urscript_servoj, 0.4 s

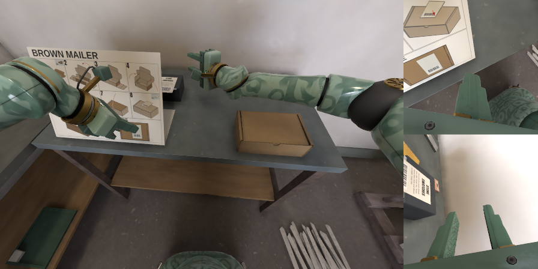R joints 96 21 -98 82 -9 -26 27, 719 36 203, 77 63 -10, 14 -1 99, 35. L joints 70 62 -51 133 103 -94 50, 462 194 144, 36 -35 -87, -69 -72 1, 0. Torso joints 238. Base. Head 0 52. Camera 186 1 465, 62 0 -78, 0 -100 0
servoj([1.6837, 0.3718, -1.7142, 1.4238, -0.1634, -0.4506, 0.4735]) # right
rq_move(174) # right
servoj([1.2269, 1.0798, -0.8971, 2.3292, 1.8039, -1.6471, 0.8756]) # left
rq_move(255) # left
set_torso([0.238])
set_base([0.000, 0.000, 0.0000])
set_head([0.0005, 0.9009])

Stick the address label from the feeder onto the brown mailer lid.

servoj([1.5849, 0.3237, -1.6734, 1.3923, -0.2361, -0.4837, 0.4767]) # right
rq_move(254) # left
set_base([0.000, 0.000, -0.0005])
set_head([-0.0006, 0.9013])
